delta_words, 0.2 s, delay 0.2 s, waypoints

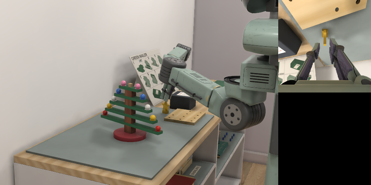R 149 486 1931, -25 94 23, -69 0 -72, 26. Base. Camera 585, 0 24 97, 100 -2 0

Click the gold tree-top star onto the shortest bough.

R left 1 down 29 ccw 1 B500500500
